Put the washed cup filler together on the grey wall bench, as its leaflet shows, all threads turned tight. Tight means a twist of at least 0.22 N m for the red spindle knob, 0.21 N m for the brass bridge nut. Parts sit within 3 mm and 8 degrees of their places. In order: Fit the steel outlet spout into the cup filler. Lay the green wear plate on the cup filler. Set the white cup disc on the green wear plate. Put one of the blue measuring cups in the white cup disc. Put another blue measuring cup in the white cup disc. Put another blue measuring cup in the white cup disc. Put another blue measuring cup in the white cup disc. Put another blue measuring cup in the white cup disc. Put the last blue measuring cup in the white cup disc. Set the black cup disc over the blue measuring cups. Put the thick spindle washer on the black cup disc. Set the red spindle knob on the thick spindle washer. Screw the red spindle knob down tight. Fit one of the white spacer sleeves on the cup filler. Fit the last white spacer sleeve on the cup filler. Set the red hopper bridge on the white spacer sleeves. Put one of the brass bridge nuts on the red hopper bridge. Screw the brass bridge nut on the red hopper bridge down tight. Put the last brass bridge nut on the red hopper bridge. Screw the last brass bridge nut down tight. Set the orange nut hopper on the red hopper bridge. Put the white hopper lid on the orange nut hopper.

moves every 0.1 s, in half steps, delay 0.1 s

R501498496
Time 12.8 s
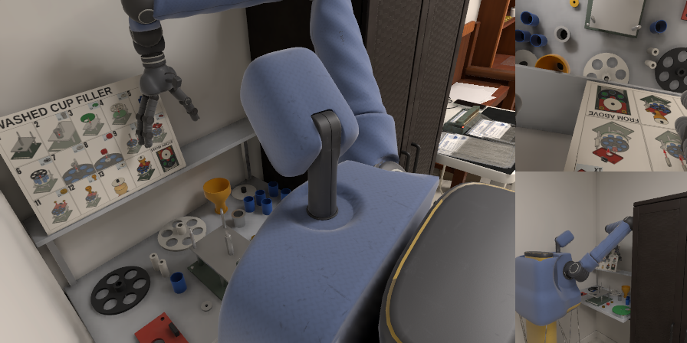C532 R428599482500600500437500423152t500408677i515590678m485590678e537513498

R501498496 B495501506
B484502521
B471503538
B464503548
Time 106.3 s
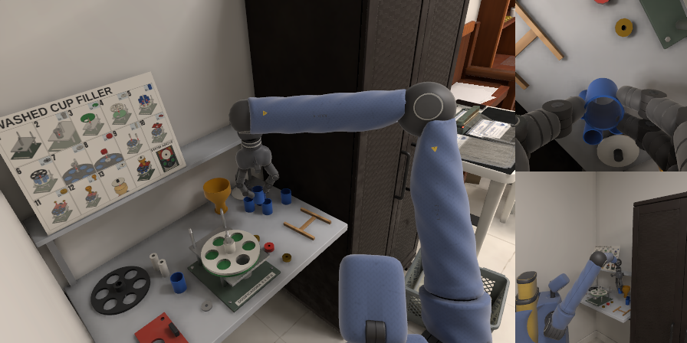C532 R483665487500600510401501487029t500474676i515524678m485526678e585578430

R451480384497486500500e491480461
R453486395497488500500e489490477
R456490405497488500500e489494484
R461498419497488500500e491498496
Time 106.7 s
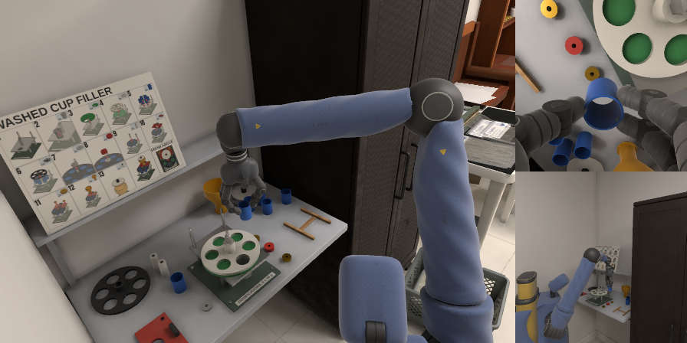C532 R473662463499600510403501477029t500474676i515524678m485526678e583574422

R467508433496486502500e494508518
R478518456496488502500e497516530
R488526479499492502500
R496522492
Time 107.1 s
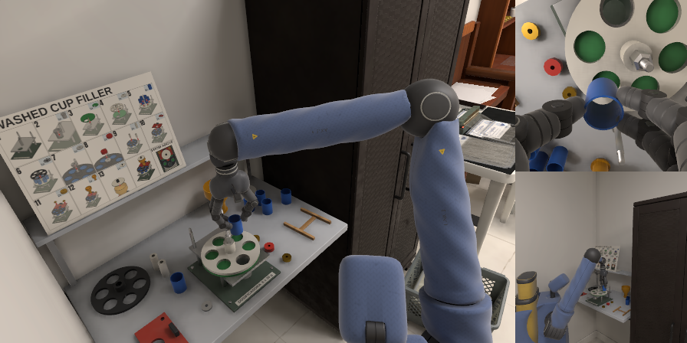C532 R469665454497600509405500469029t500474676i515524678m485526678e582576425

hold
hold
R498498496
hold
hold
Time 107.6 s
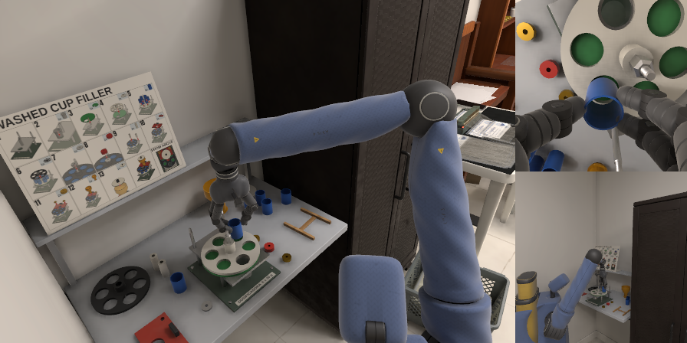C532 R468667453497600508405500469029t500474676i515524678m485526678e582576426

R497502498
R497504498500500503500
R498506499
R501506498500500500500
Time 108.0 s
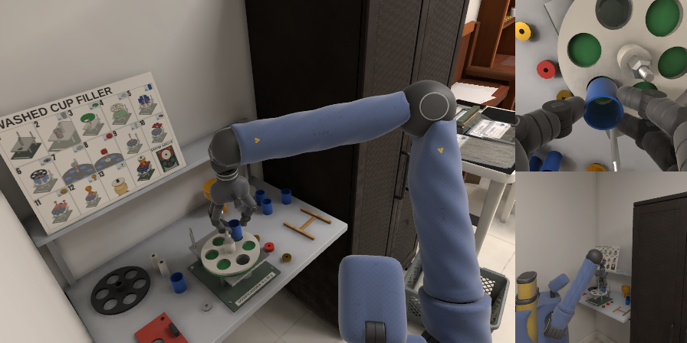C532 R468668453496600508405499469029t500474676i515524678m485526678e583577428

R498508496
R497510498
R498510499
R500508497
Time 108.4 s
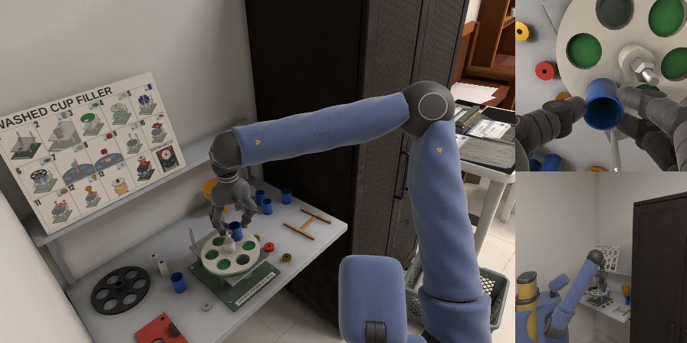C532 R468670453496600508405499469029t500474676i515524678m485526678e583578429

R498508496
hold
R498498499
hold
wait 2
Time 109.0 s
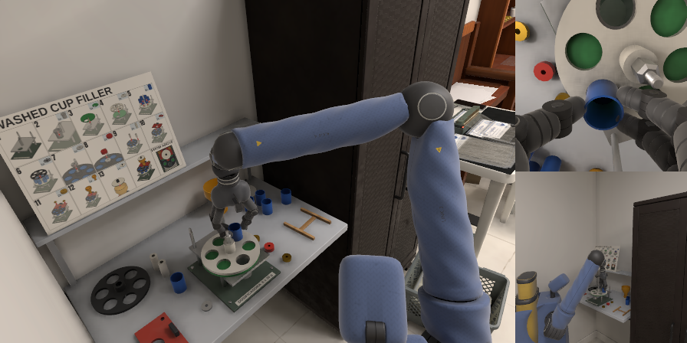C532 R468671453496600508405499469030t500473677i515524678m485526679e583578430

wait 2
Rt500512496
Rt500506499i500495499m500494499
Rt500499500i500501500m500501500
R498498496t500499500i500502500m500502500
R500494497t500498500i500503500m500503500
R498480499500502500500t500497500i500504500m500504500
R502466504500504500500t500494500i500506500m500505500
R515464524498508499500t500496500
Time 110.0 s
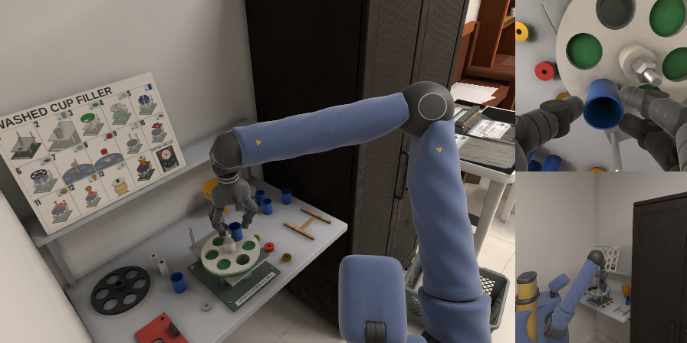C532 R468668454496600508405499470037t500470677i515528678m485530679e583577428

R529470549497510500500t500497500m500502500
R541486573497512500500m500500499
R548502586498512499500e521508515
R553510594497510498500e521510518
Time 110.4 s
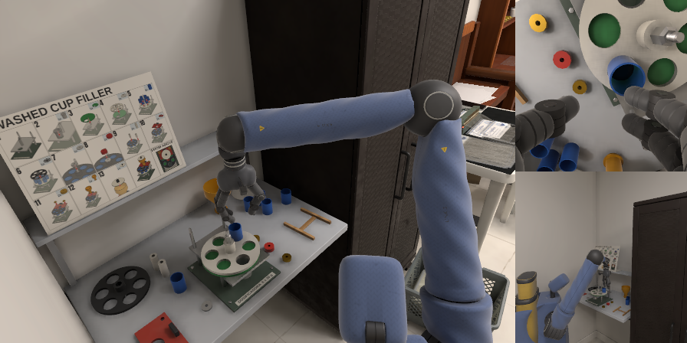C532 R476664466496600506403498478044t500466677i515532678m485533678e588578430

R555512593498510499500e521514525
R556516596498510499500e519516529
R557520597498510499500e514518528
R556522596500510497500
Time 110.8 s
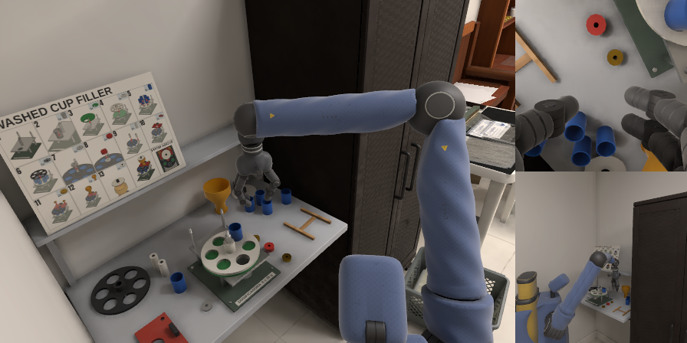C532 R488668488497600503401498485044t500466677i515532678m485532678e592581436

R555524593500510497500
R554524592500510497500
R553524589501510498500
R548524580501510498500e500520527
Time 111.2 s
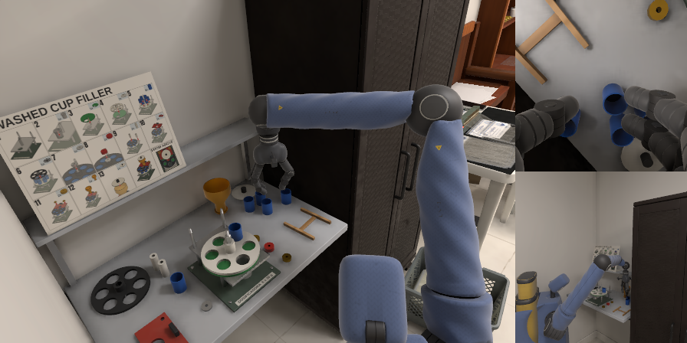C532 R501674509499600501400499493044t500466677i515532678m485532678e594586443

R540526567500508497500e495518524
R529532549500508497500e496522529
R518536533500508497500e502524531
R508534516501506498500e505520524
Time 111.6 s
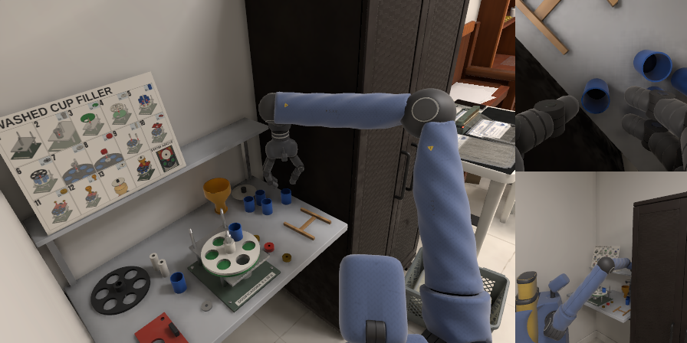C532 R509681523500600500400500499044t500466677i515532678m485532678e594591448

R500528503
R500514497
R500502497
R498498496500502500500
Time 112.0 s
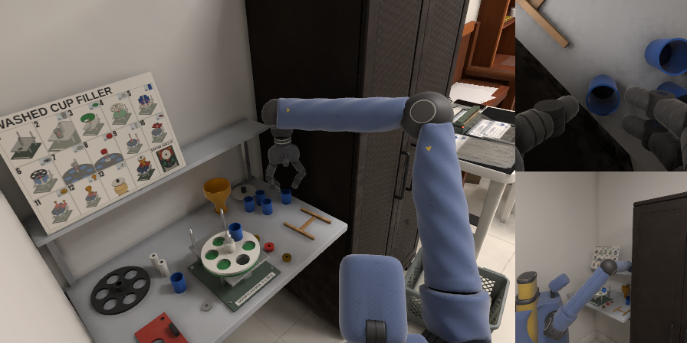C532 R510686524500600500400500501044t500466677i515532678m485532678e595592450

hold
hold
R498508499
R498518499
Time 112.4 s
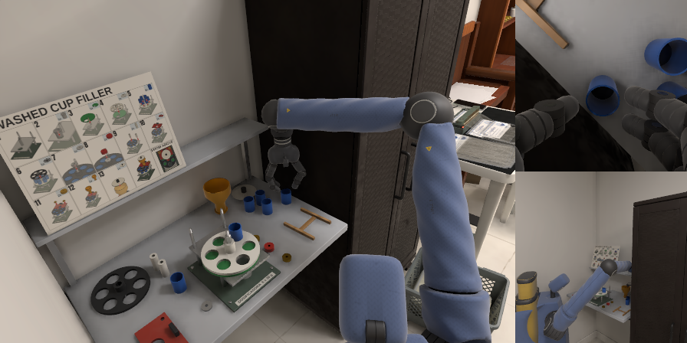C532 R510686524500600500400500502044t500466677i515532678m485532678e595593451

R498524499
R500526497
R500522497
R498512496
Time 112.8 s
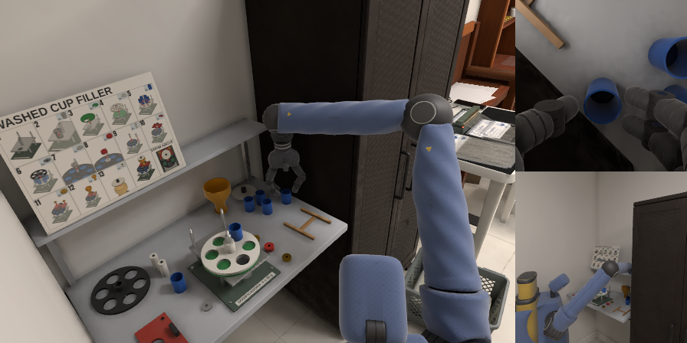C532 R510692524500600500400500502044t500466677i515532678m485532678e597596454

R497504498
hold
hold
R500498497
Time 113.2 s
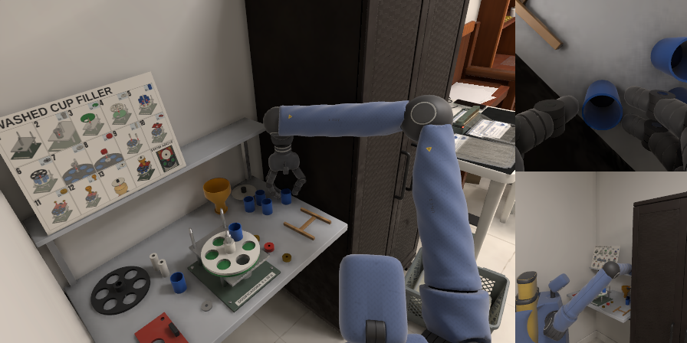C532 R510694524500600500400500502044t500466677i515532678m485532678e597596455

Rt500505500i500496500m500496500
Ri500495500
Rt500505500i500495500m500496500
Rt500505500i500495500m500496500
Rt500505500i500495500m500496500
Rt500501500i500495500m500500501
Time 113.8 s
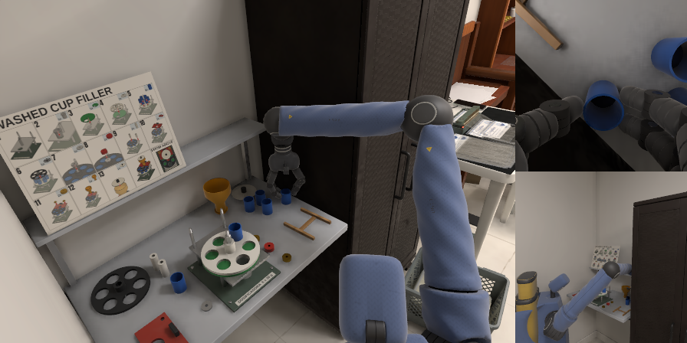C532 R510694524500600500400500502033t500472677i515527678m485528678e597596455

Rt500503499i500498499m500499500
Rt500508497i500495498m500494498
Rt500513495i500492497m500491497
Rt500510497i500493498m500493498
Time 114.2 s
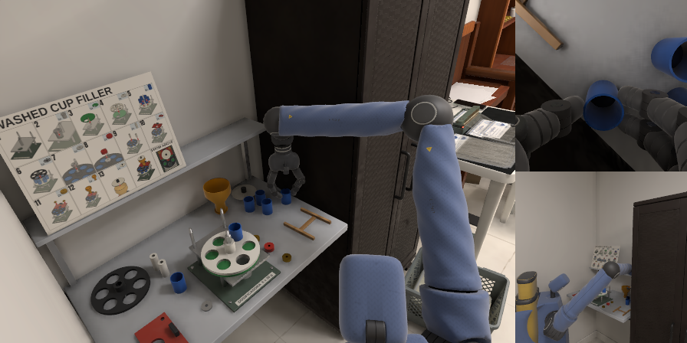C532 R510694524500600500400500502031t500473676i515526678m485527678e597596455

R498494496500498500500t500510497i500492498
R498478496500492500500m500493498
R496460489500482500500
R491450466500472500500t500510497m500492498e489468464
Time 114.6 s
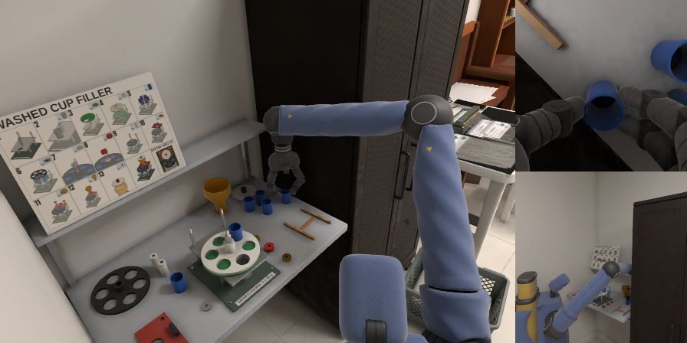C532 R510691524500600500400500498030t500474676i515525678m485527678e596594452

R483448442500462500500t500511497i500491497e492462454
R474448418500460500500t500512496i500490497m500491497e499462452
R467452403500460500500t500513496i500489497m500490497e501464451
R463454393498460499500e501466451
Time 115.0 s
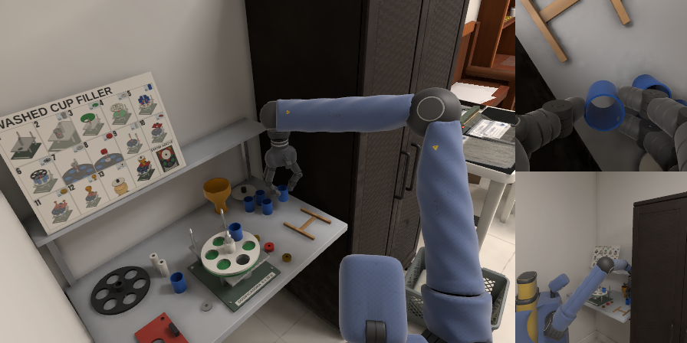C532 R505680510500600500405500470029t500474676i515525678m485527678e597585441

R459456390498460499500e497468453
R457458391498462499500e497470453
R455460389497464500500e496472455
R456462388497464500500e495476456
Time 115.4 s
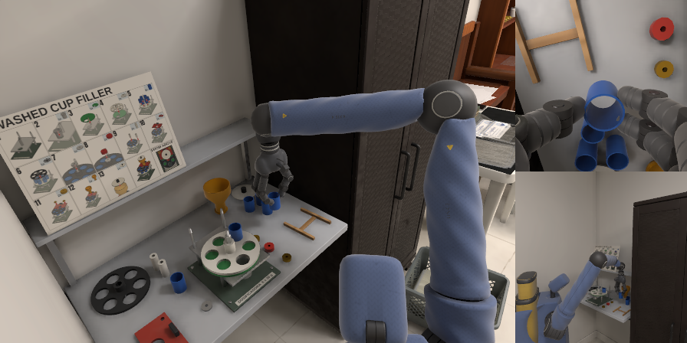C532 R497671486500600501418501443029t500474676i515525678m485527678e596577429

R453464388497462500500e494478458
R452468390497462500500e489480462
R452472397499464502500e487484468
R453480405499466502500e486488472
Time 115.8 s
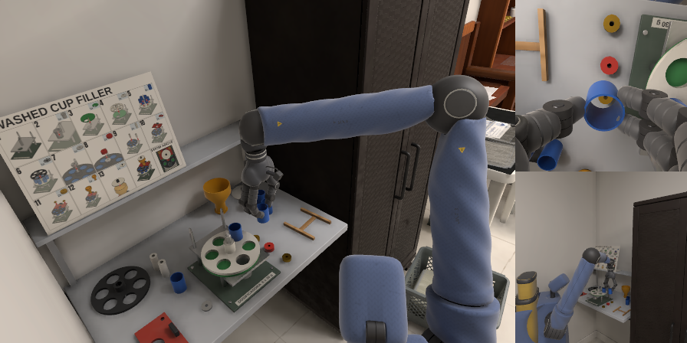C532 R487664462500600500437501422029t500474676i515525678m485527678e593572419

R458486416497468500500e484490481
R466498432497468500500
R474510451499470502500
R483520472499476502500
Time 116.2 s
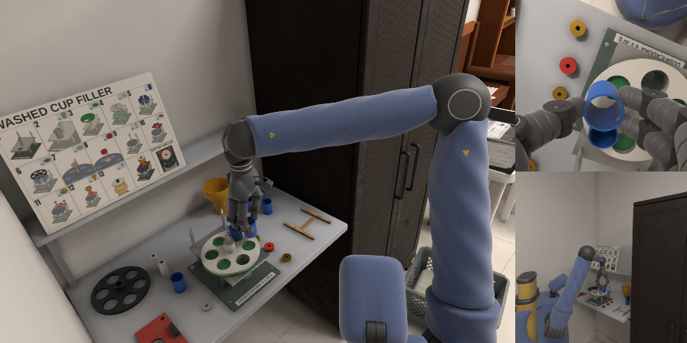C532 R479663446500600501458501409029t500474676i515525678m485527678e590570415

R493524490498486499500
R498516496
R498504496499498502500
hold
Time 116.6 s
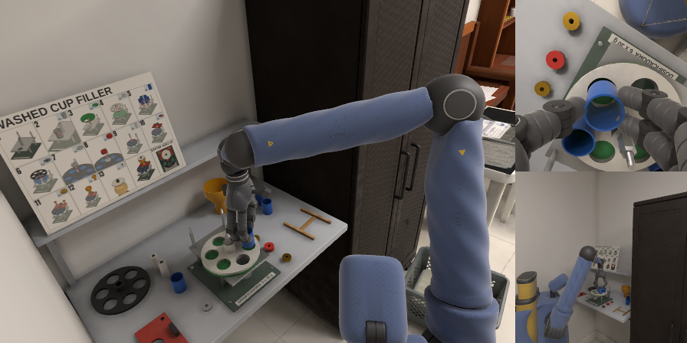C532 R477667444501600500467500406029t500474676i515525678m485527678e590571417

hold
R498498499
R499502502
R499506502
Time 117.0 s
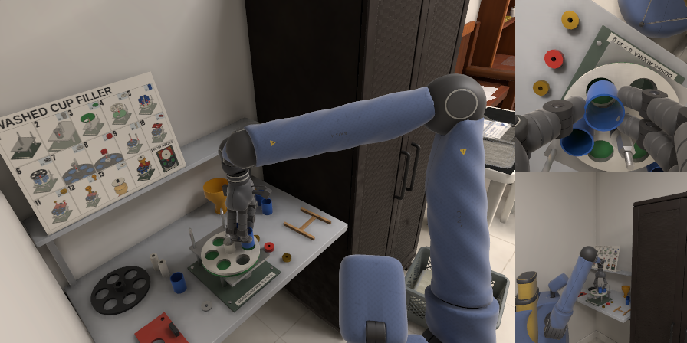C532 R477667444500600500467500406029t500474676i515525678m485527678e590571418

R500508500498500499500
R500506497
R500508497500500500500
R500508497
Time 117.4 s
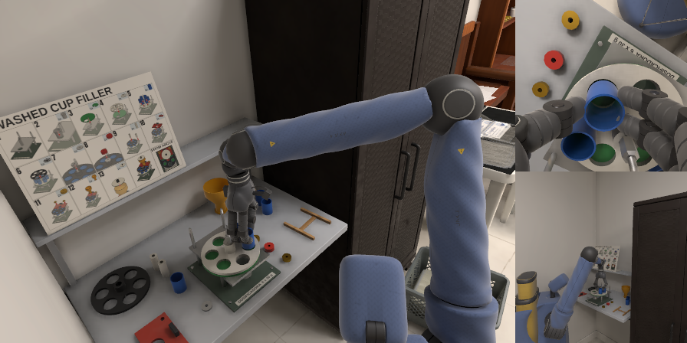C532 R478669444500600499467499406029t500474676i515525678m485527678e590572420

R500510497
R498510499
R498510499
R500508497
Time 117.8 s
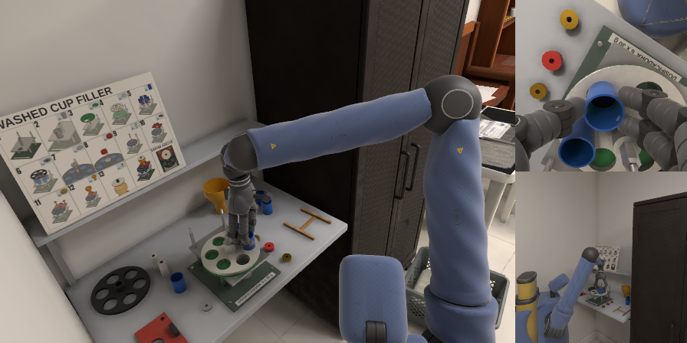C532 R478671444500600499467499406029t500474676i515525678m485527678e590573421

hold
hold
R498498499
hold
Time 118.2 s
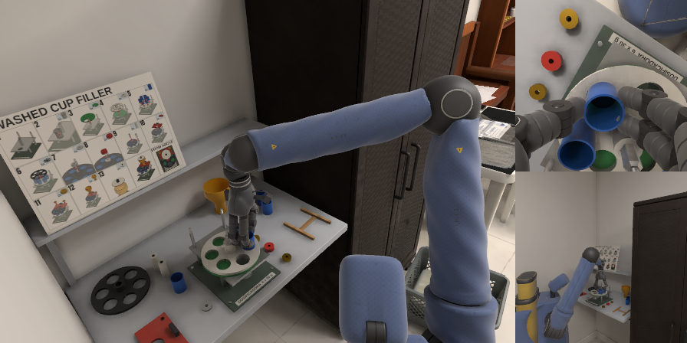C532 R478672444500600499467499406029t500474676i515525678m485527677e590573422

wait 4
Rt500507498i500494498m500495499
R498500496500498500500t500501500i500499500m500499500
R498498496t500498500i500502500m500501500
R498494499t500497500i500503500m500503500
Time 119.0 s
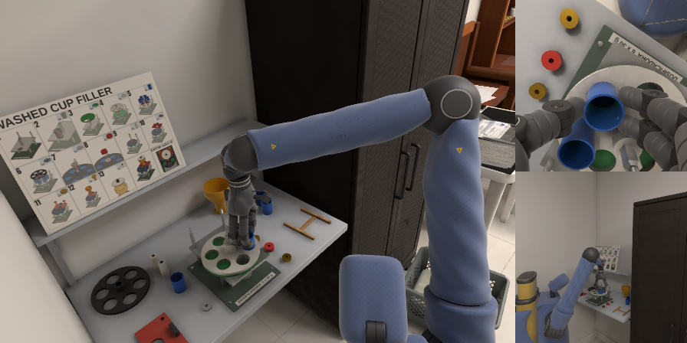C532 R478671444500600499468499405032t500473677i515526678m485528678e590573421

R498480499502496501500t500497500i500504500m500504500
R499466504502488501500t500495500i500505500m500505500
R503462522503474502500m500503500
R505470546505460504500t500497500i500503500m500501500e507496490
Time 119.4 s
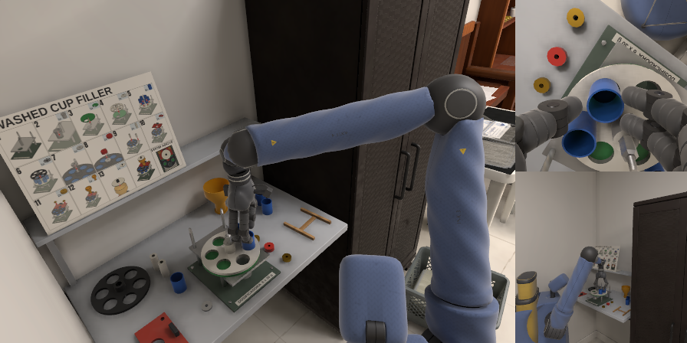C532 R478666447499600500478500402042t500468677i515531678m485532678e591571417

R510484574505454504500e506506512
R513500594505456504500t500499500e503510522
R513510607508456503500e501518538
R512516608509456502500e496520539
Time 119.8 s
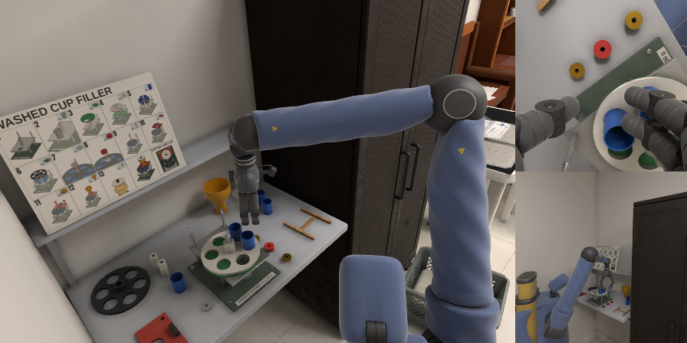C532 R481665467495600503512503401044t500466677i515532678m485532678e592573422

R511522610509456502500e494526548
R509522609509456502500e491526548
R509526612510456500500e488526546
R506526609511454498500e483530550
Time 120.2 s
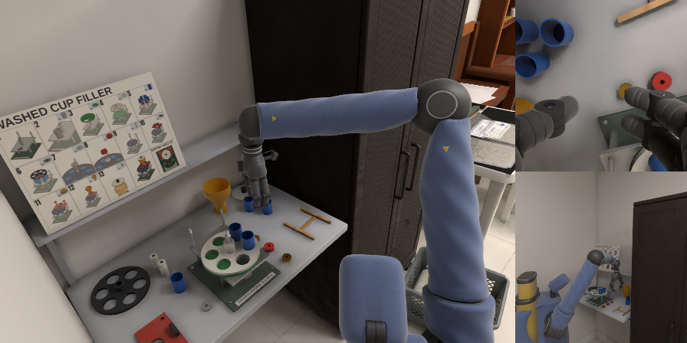C532 R483670492493600506545508411044t500466677i515533678m485532678e590579432

R505528608510450497500e477532551
R503528607511444496500e470534547
R500526597510440493500
R498524583507436490500
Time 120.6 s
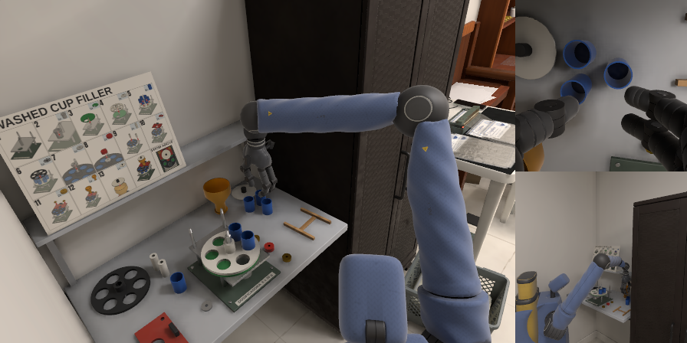C532 R485677515493599508577511438044t500466677i515533678m485532678e583585440

R496520556506440489500e448516513
R496518532504446488500e461522523
R496518515503454490500e473526530
R497518508502462491500e480526530
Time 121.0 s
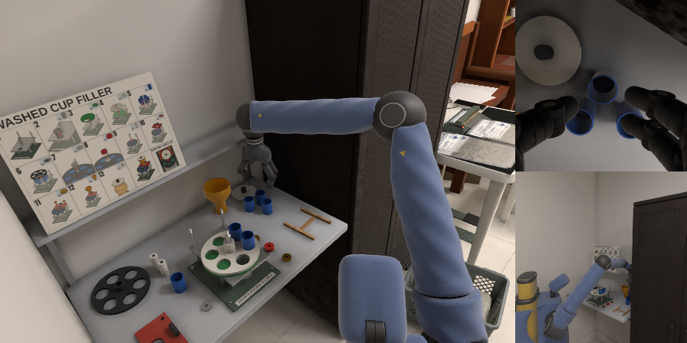C532 R484682525498600508597504475044t500466677i515533678m485532678e574589444

R498520503500472493500e483518522
R497522500500482493500e485512514
R497512498e491508506
R498504496500498500500e495506504
